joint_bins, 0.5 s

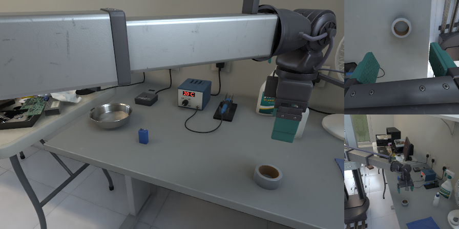R joints -46 200 200 0 -90 46, 602 580 168, 0 0 -100, 0 -100 0, 94. Torso joints 611. Camera 550 116 401, -36 81 -46, 92 40 -1

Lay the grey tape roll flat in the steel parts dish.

128 128 128 128 128 128 255 88
